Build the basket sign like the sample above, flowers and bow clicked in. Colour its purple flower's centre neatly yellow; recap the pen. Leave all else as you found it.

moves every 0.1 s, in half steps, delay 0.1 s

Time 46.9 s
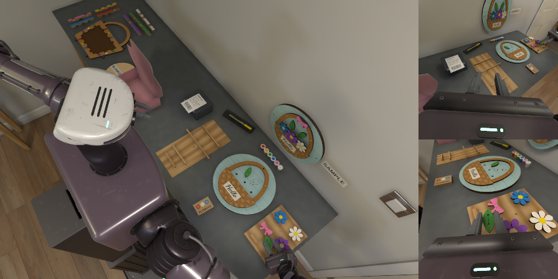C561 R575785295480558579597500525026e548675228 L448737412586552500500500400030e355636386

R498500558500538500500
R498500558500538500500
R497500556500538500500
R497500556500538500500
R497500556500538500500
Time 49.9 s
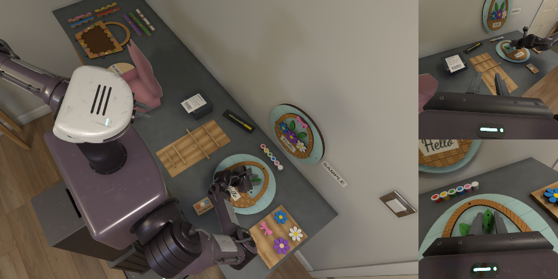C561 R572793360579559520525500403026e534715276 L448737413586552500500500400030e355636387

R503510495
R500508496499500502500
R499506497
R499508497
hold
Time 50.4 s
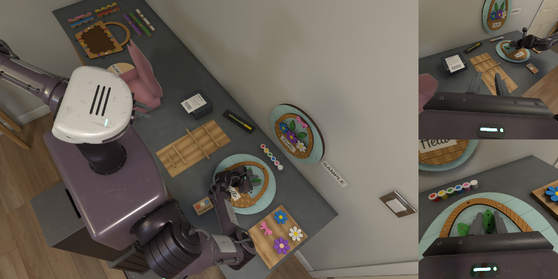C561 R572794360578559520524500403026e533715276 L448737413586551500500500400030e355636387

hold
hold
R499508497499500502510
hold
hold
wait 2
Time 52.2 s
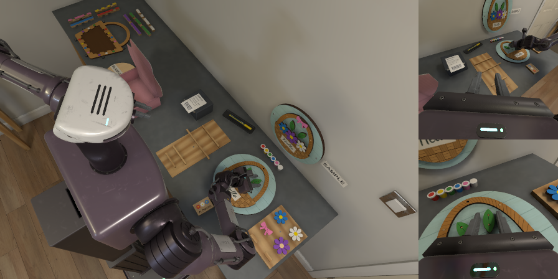C561 R572795360578560519524500403036e533716276 L448737413586551500500500400030e355636387

hold
hold
R499466487500498500500
R500436471501494498500
R504448438501488498500
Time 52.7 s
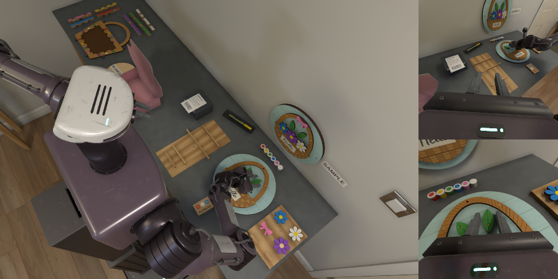C561 R572790358577560520526500403036e537713271 L448737413586551500500500400030e355636387

R508476407501484498534
R506490392501480498500
R504494391501478498500
R505494393502478497500
R505494393502480497500
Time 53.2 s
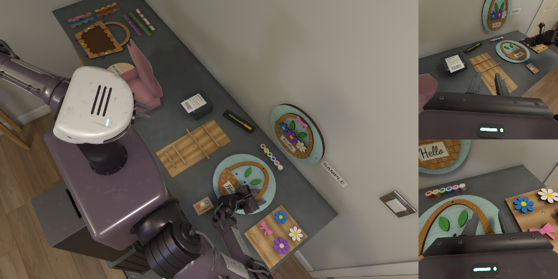C561 R573785333573559534542500409060e543700244 L448737412586552500500500400030e355636387

R504494395501480498500
R504498398501480498500
R508510414501484498500
R510520437501488498500
R506514468501492498500
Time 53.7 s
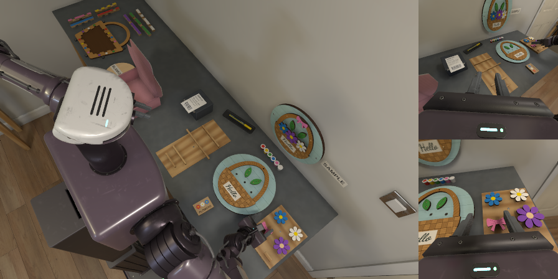C561 R575785307567557547557500418070e542687228 L448737412586551500500500400030e355636387

R502504489
R500500500
hold
hold
hold
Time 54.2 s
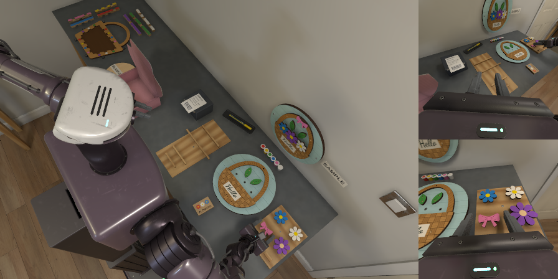C561 R575787305566556549559500419070e542687227 L448737413586552500500500400030e355636387

R510512507
R520526513497502501500
R516528513
R506522506
R500512500
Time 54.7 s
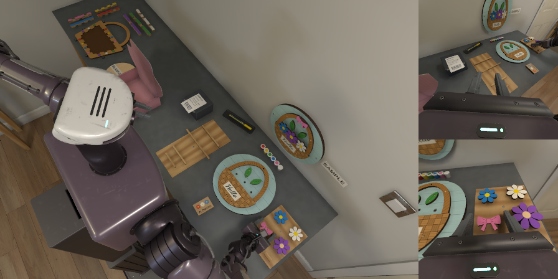C561 R579792307567557548559499419070e542691231 L448737413586552500500500400030e355636387

hold
hold
R498498499500500500476
hold
hold
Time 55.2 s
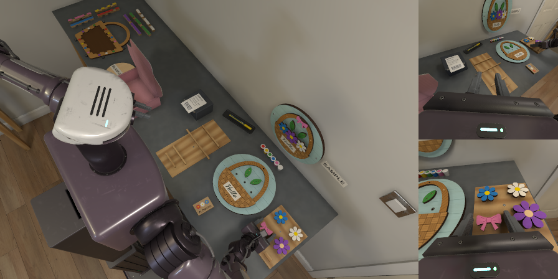C561 R578793307567557548559499419070e542691231 L448737413586552500500500400030e355636387

hold
hold
hold
R498494499
R500464504
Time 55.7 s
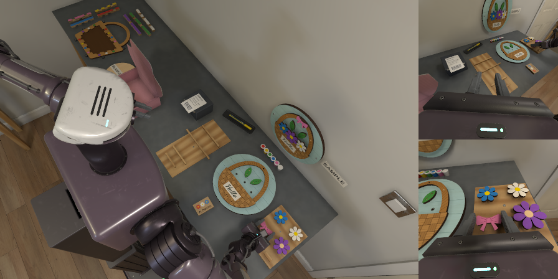C561 R579793307567557548558499419057e542691231 L448737413586552500500500400030e355636387

R501438517
R500448552
R502474582
R504492600e517532554
R506498604e516534563
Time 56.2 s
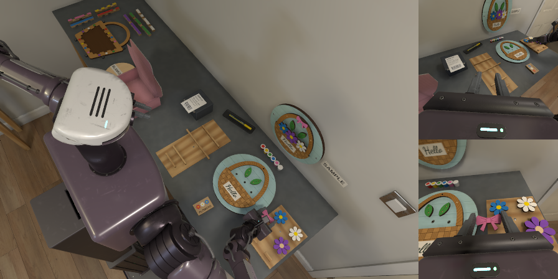C561 R579783323567557548558499419057e545691235 L448737413586552500500500400030e355636387

R505500603e512536565
R502500599e507536566
R502500599e504534572
R503500602
R503500602
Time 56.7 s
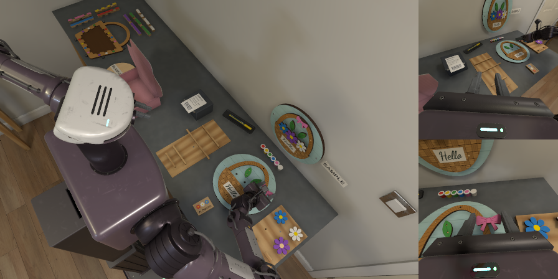C561 R581783352567557548558499419057e547700254 L448737413586552500500500400030e355636387

R504500600
R504500593
R504504581
R501518553
R500530526
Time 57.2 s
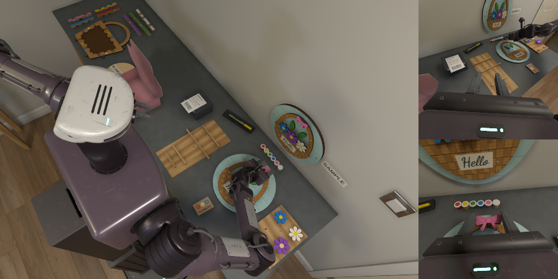C561 R583786376567557547558499419057e544706274 L448737413586552500500500400030e355636386

R498522506
R498506499
hold
hold
R501502498500498504500
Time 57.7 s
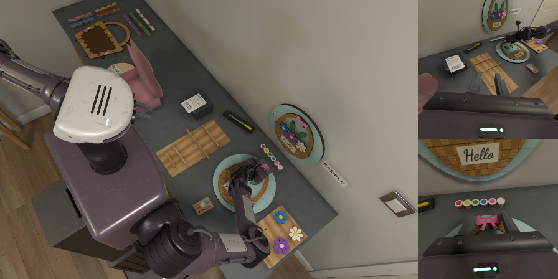C561 R582789377567557548559499419057e542708276 L448737413586552500500500400030e355636386

R501506498497498508500
R499510497
R499514497499500502500
R498518496
R498526496
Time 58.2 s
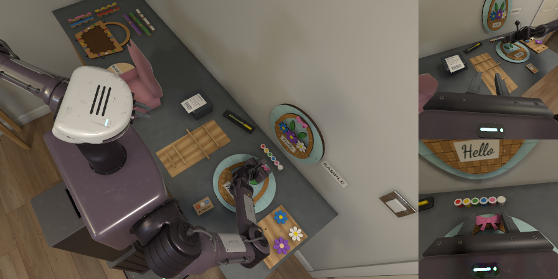C561 R583791377564560548559501419057e541708277 L448737413586551500500500400030e355636387

R499524497499500502500
R499518497
R499516497
R499514497
R499504497
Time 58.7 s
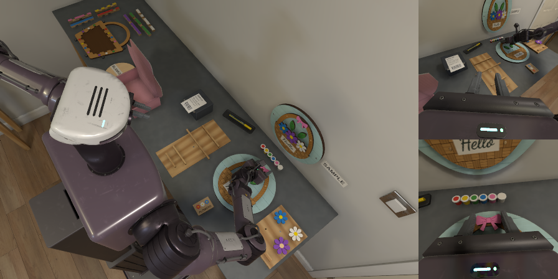C561 R583794378565559548559501419057e540709279 L448737412586551500500500400030e355636387

R499496497
R499492497
hold
hold
hold
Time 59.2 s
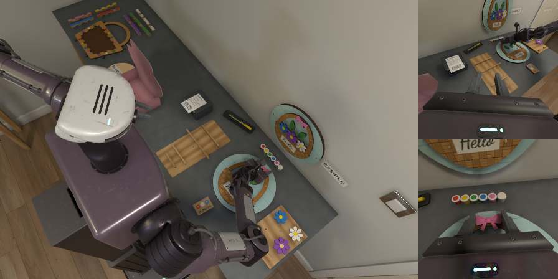C561 R583793377564561547559500419057e541709277 L448737413586552500500500400030e355636386

hold
hold
R499488497
R499480497
R499478497500500500500
